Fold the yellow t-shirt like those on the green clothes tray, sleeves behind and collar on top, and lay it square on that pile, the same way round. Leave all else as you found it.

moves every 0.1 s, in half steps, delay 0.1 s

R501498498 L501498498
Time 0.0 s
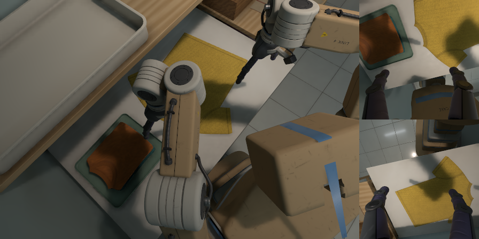C569 R554651353500600500419500442126t500426646i500574647e602592326 L482651308500600500581500558126t500575646i500426647e495594253

B501496503
B503486510
B506473519
B509461528
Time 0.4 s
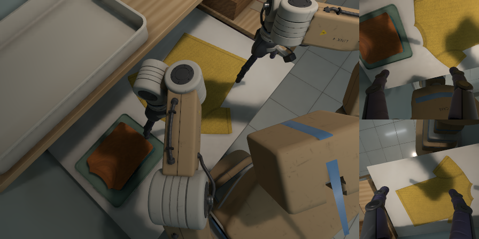C569 R554651356501600500420501439126t500426646i500574647e604592331 L484651309500600500580500561126t500575646i500426647e500594255

B511452536
B513445541
L501498496 B515441543
B515440544
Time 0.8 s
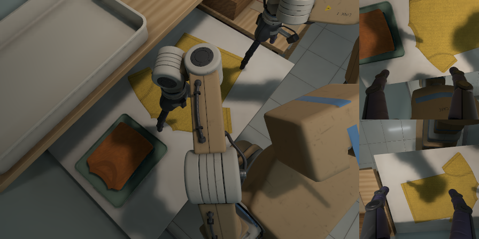C569 R557651370501600500427501432126t500426646i500574647e608592347 L492651316500600500573500568126t500575646i500426647e510594262

B513445540
B511452535
B509460529
B507473520
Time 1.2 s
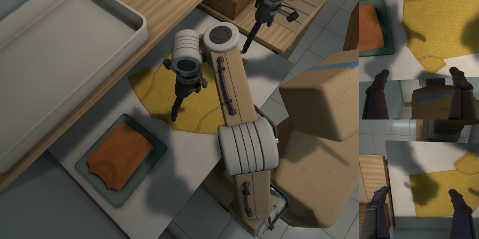C569 R558652388500600500436500423126t500426646i500574647e612592374 L500651327500600500564500577126t500575646i500426647e527594276

B503487510
hold
hold
hold
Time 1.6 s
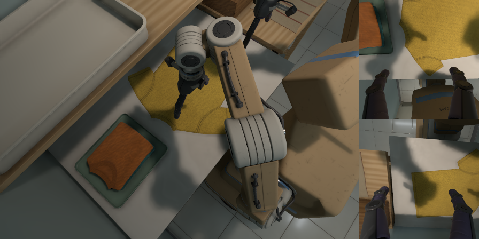C569 R558651390500600500437500422126t500426646i500574647e612592377 L501651327500600500563500578126t500575646i500426647e529594278

hold
hold
hold
hold
R501498498500492500500t500508500i500492500 Lt500492500i500508500
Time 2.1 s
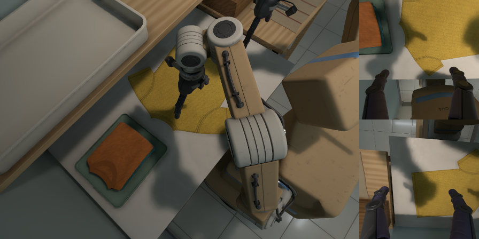C569 R558651390500600500437500422126t500426646i500574647e612592377 L501651328500600500563500578126t500575646i500426647e529594278

R502500499501484502500t500512500i500488500 L503500497t500488500i500512500
R502502499501476502500t500511500i500489500e512496501 L505502497500498500500t500489500i500512500
R502502499500470500500t500509499i500490499 L507504498t500491500i500511500e494498492
R503504497500466500500t500507500i500489500 L507506498500498500500t500493500i500511500e493498490
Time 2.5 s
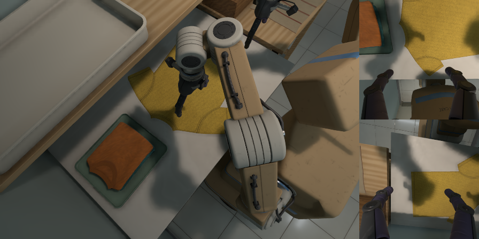C569 R558652391500600500449500414108t500437646i500562647e614591377 L502652328500600500562500579108t500563646i500438647e528594277

R501506498501466502500i500489500 L507506498500496500500i500511500e490498491
R501508498501466502500t500506500i500488500 L509506498500496500500t500495500i500511500e490502493
R501508498501464502500t500506500i500489500 L511508497500496500500t500494500i500511500e488502492
R501510498501464502500t500507500i500489500e502506515 L511510497500494500500t500493500i500511500e484502491
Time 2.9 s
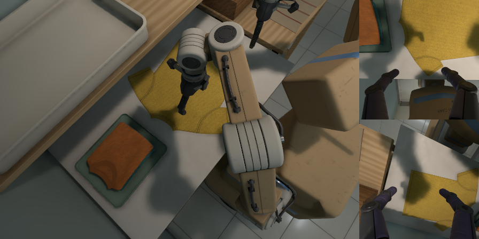C569 R558654390499600501472500404087t500445646i500549647e617591379 L503654327500600499560500580088t500556646i500451647e527594274

R501510498502466501500t500508500i500488500e501506517 L511512497500494500500t500492500i500511500e484502491
R502512501504466501500t500508500i500488500 L511514497500494500500t500492500i500512500e482502491
R502512499503466503500t500508500i500488500 L513514498502494501500t500492500i500512500e482504491
R502514499501464502500t500508500i500488500 L516514496502494501500t500492500i500512500e481504493
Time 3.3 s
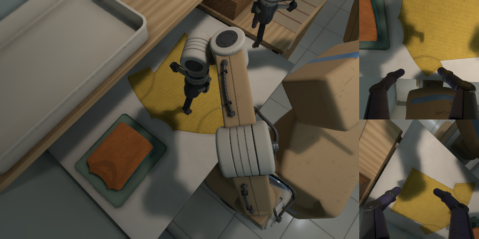C569 R558657391497600502498502400065t500454646i500535647e618592382 L505657327500600499556501583066t500546646i500464647e523594272

R502516501502464501500t500508500i500495500e500508521 L516514496500492500500t500492500i500506500
R500516500504466501500t500511500i500495500e497510526 L516516496500492500500t500489500i500506500
R501516498503466503500t500512500i500497500e499512527 L517518499500492500500t500488500
R501518498503466503500t500505500i500498500e502512523 L518518497500492500500t500495500
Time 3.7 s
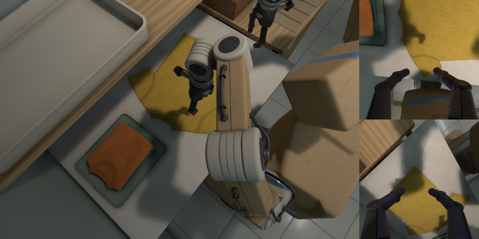C569 R558660391496600503521504402048t500463646i500528647e619593386 L508660327500600500552501585049t500537646i500472647e520594271

R500518500503466503500t500508498i500485496e500510523 L518518497501492498500t500492498i500515496
R502518501506466502500t500504500i500499500e497512526 L518518497501490498500t500495500i500501500
R501520498506466502500t500509498i500489497 L520520497500490500500t500490498i500511497
R501520498504466501500t500501501i500506502 L520520495500490500500t500499500i500493501e491504495
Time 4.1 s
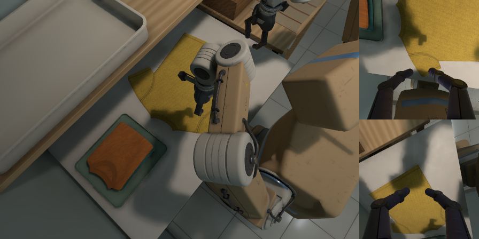C569 R558665391493600504545507411029t500473645i500519645e620595391 L511664327500600500546500589029t500527646i500482645e516596270

R502520499504464501500i500505501 L520520495502490501500t500501500e491504495
R502520501506466502500e497514524 L520520495502490501500t500503501e485508500
R500520500506466502500e495516526 L520522497500490500500
R500520500506466502500 L519522499501490498500
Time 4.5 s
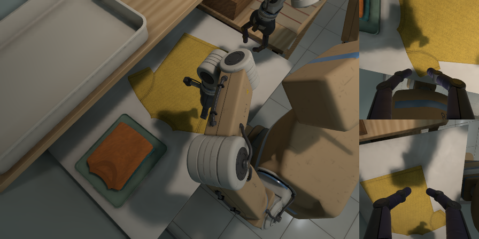C569 R557670392491599506569511428033t500475646i500524647e620598396 L516670326500600500539500592033t500526646i500476646e512598269

R502520499506466502500 L520522497501490498500
R501522498506466502500 L520522495500490500500
R500522500506466502500e493518523 L520520495500490500500
R500522500506464502500e493518523 L520520497500490500500
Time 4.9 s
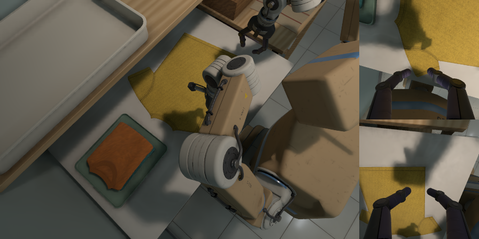C569 R557675392488599508585514449034t500475646i500525647e620601400 L520675326500600500532500595034t500526646i500475646e509600270

R500520500506466502500e496512515 L520520497500490500500
R502520499508466500500 L520522497500490500500
R502520499508466500500 L518522497500492500500
R500520500506466500500 L518522495500490500500
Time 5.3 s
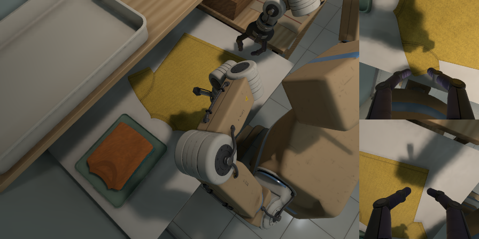C569 R557680392486599509595516473034t500475646i500525647e620603402 L524680326500600500524500597034t500526646i500475646e507602273

R500518500506466500500e494514515 L518518495502490501500
R501518498508466500500e490518520 L518518497502490499500
R501518498508466500500 L519518499501492498500
R500518500508466500500 L518520497500492500500
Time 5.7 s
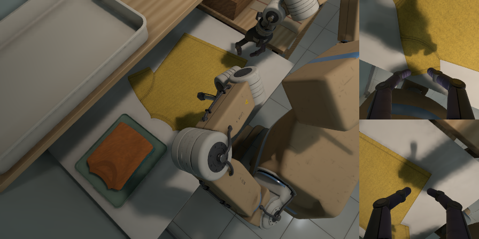C569 R557684393484598510599517496034t500475646i500525647e619605405 L527684326500600500518500598034t500526646i500475646e506604274

R500518500508466500500 L516518496500492500500
R502516499509466498500 L516516496500492500500
R502514499509468498500 L516516496500492500500
R501514498509468498500 L513514498500494500500
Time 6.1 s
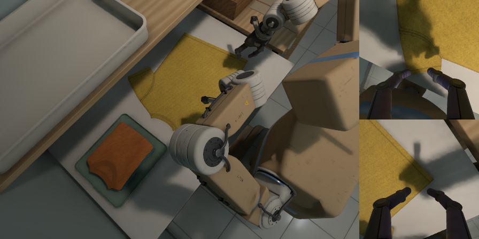C569 R557689393482598512596515525034t500475646i500525647e618607407 L531689325500600500512500599034t500526646i500475646e505606278

R500514500509466498500 L513514498500494500500
R500512500507466498500 L513512498500494500500
R501510498507466498500 L513512498500494500500
R501510498509466498500 L511510497500494500500
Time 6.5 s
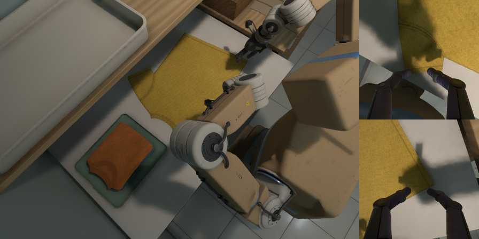C569 R557693393480597512586511549034t500475646i500525647e617608408 L534693325500600500507500600034t500526646i500475646e505607280

R501508498509466498500e496500499 L509508496
R501506498509468498500 L507508496502496499500
R501506498509468496500 L507506496
R501506498507466496500 L505504497500496500500
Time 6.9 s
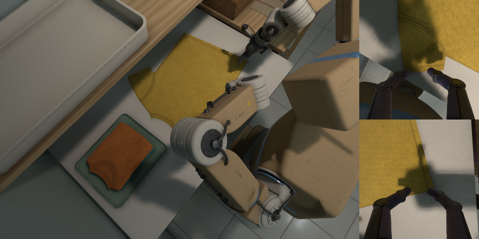C569 R557695394478597513573507567034t500475646i500525647e617608408 L535695325500600500504500600034t500526646i500475646e504608281

R501502498507468496500 L505504497
R502500499507474498500 L504502499500498500500
R501498498504482499500 L502500499
R501498498
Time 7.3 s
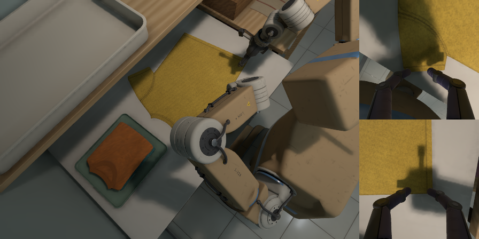C569 R557696394478597514555501584034t500475646i500525647e617609408 L536696325500600500501500600034t500526646i500475646e504609282

hold
R501498496500500500500 L501498496
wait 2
R501496498
hold
L501496496
hold
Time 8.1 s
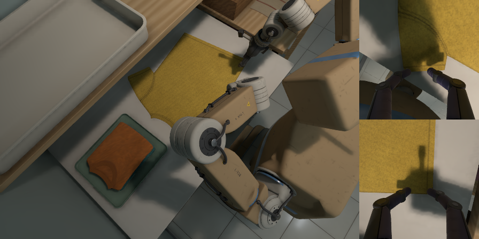C569 R556696394478597514553500585034t500475646i500525647e617609408 L536696325500600500501500600034t500526646i500475646e504609282

hold
hold
R502500499 L501500498
R503504497 L501504498
R503508497 L501508496
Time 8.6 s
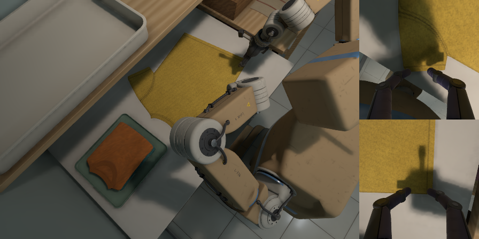C569 R557697394478597513553500585034t500475646i500525647e617609409 L536696325500600500501500600034t500526646i500475646e504609282

R503508497 L501510496
R505508497 L501510498
R505508495 L502508499
R505510495501498498500 L502508499
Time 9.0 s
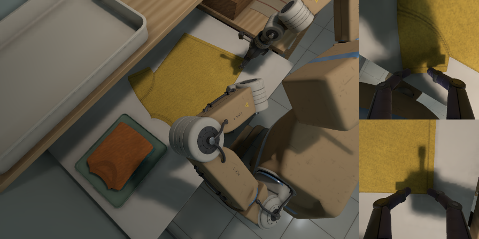C569 R557699393478597514553500585034t500475646i500525647e616610409 L536699325500600500501500600034t500526646i500475646e504610283

R503508497 L501510498
R502506499
hold
hold
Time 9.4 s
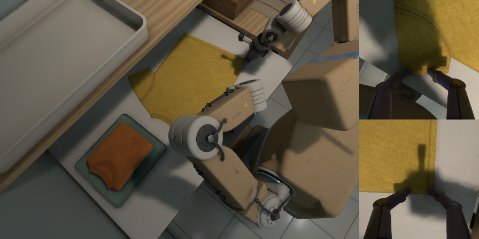C569 R558701393478597513552500585034t500475646i500525647e615611410 L536701325500600500501500600034t500526646i500475646e503611284

R501496496 L501498498
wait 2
R501500498 L501500496
R501502498 L501502496
R500502500 L501504498
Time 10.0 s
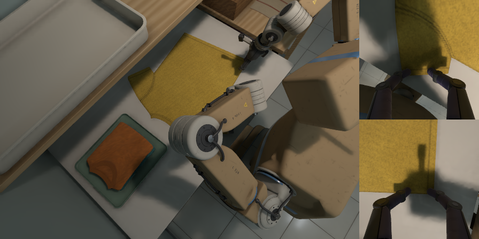C569 R558701393478597513552500585034t500475646i500525647e615611410 L536701325500600500501500600034t500526646i500475646e503612284

R498502499 L501504498
R499502498 L501502498
R501502498 L501502498
R501502498 L501502498
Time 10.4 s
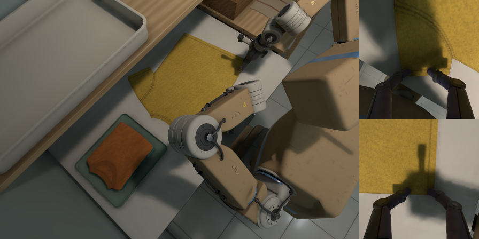C569 R558702393478597514552500585034t500475646i500525647e614611410 L536702325500600500501500600034t500526646i500475646e503612285

L501504498
Ri500501500
R501502498 Li500500501
hold
Rt500499500
R500502500
hold
Ri500501501 Lt500501501
hold
Li500500501
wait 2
Ri500500501 Lt500499500i500502500
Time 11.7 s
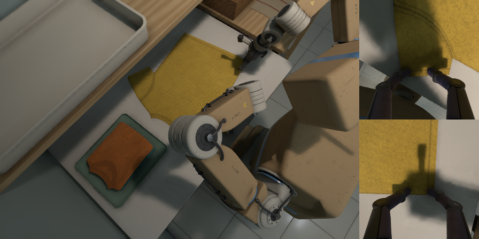C569 R557702393478597514552500585034t500474646i500525646e614612410 L536702325500600500501500600034t500525646i500475647e503612285

R501502496t500507498i500490498 L501502498t500494498i500508498
Rt500515495i500478493 Lt500489497i500515496
R499502496t500525490i500466484 Lt500483494i500524491
Rt500522491i500470485 Lt500483494i500523490
Rt500511497i500487495 L503500497t500490497i500512496
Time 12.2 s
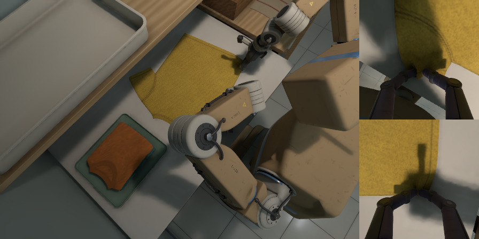C569 R557703393479597513552500585000t500489641i500506640e614612410 L536703325500600500501500600001t500511642i500494641e503613285

R501498496t500505500i500494499 L503500497t500497501i500502501
R501500498t500502501i500498501 L501502498t500500501i500499502
R501502498t500501501i500500501 L501504498t500500501i500498502
R500504500t500499501i500502502 Lt500501501i500497502
Rt500498502i500503502 Lt500502502i500497502
R500502500i500503502 Lt500503502i500496502
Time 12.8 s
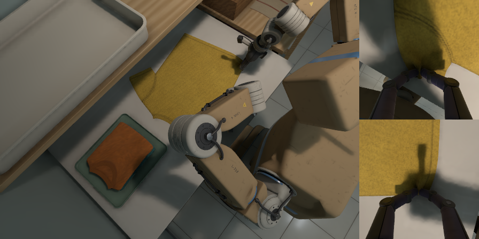C569 R557703393478597513552500585002t500490643i500508644e614612410 L536703325500600501501499600003t500510643i500491644e503613285

Rt500497502i500503502 Li500496502
Rt500495502i500505502 L501502496t500505502i500494502
R501502498t500493502i500508502 Lt500507503i500493503
R499502496t500491503i500509503 Lt500508503i500492503
Rt500493503i500507503 Lt500506503i500494503
Rt500494503i500507503 Lt500506503i500494503
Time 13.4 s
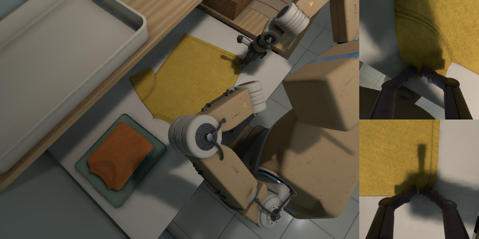C569 R557703393478597514552500585010t500486644i500513645e613612410 L537703325500600501501499600010t500513644i500487645e503613285

R501504496t500496502i500504502 L499504498t500504502i500497502
R499504496t500503499i500494498 Lt500498500i500505499
R499504496t500510497i500484494 L501502498t500492497i500513495
R500502494t500517492i500474487 Lt500486494i500522490
Rt500522488i500469480 Lt500481490i500527484
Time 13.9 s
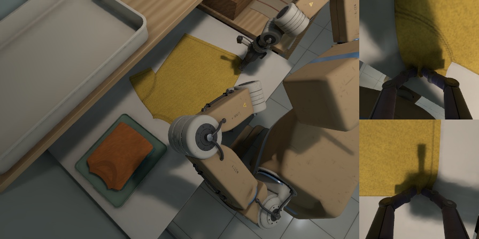C569 R556703392478597513552500585000t500491643i500507643e613612410 L536703325500600500501500600001t500510644i500493644e503613285

R501502496i500470481 Li500525486
Rt500519490i500472483 L501502496t500483492i500524487
Rt500518491i500473484 Lt500484492i500523487
R501502496
Rt500517491i500474485 Lt500485493i500522488
Rt500521488i500468480 Lt500481491i500526484
R499504496t500524486i500465476 L501504498t500477487i500531479
Rt500526484i500463473 Lt500474484i500536474
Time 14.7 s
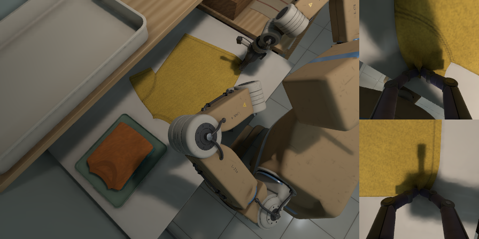C569 R556703392478597514552500585000t500492643i500508643e612612410 L536703325500600501501499600000t500509643i500493644e503613285

R499502496t500526483i500461471 L499502496t500472483i500538471
R499502496 Lt500472482i500539470
hold
Rt500527483
hold
L501504496
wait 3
R499500498 L496496499499502502500
R496498499 L491490502499504502500
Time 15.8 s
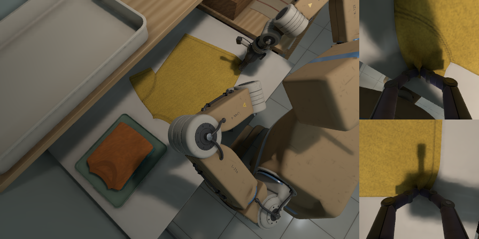C569 R556703392478597514552500585000t500492643i500508643e612612409 L536703325500600501502499600000t500509643i500493644e503613285

R494494498 L488486505499506502500
R496490501 L488480507499508504500
R496488501t500522487i500466478 L488476507499510504500
R493486502t500517491i500473485 L486476506499510504500
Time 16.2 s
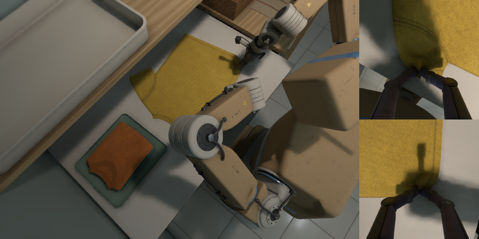C569 R555702392479597513552500585000t500492643i500508643e612611409 L534700326498600500507500600000t500509643i500493644e504610284

R493486502t500511495i500481491 L483474510501510504500
R493486502t500511495i500482491 L483474510501510504500
R493484504501502498500i500482491 L480472511501512504500
R491484504 L480472511501512504500
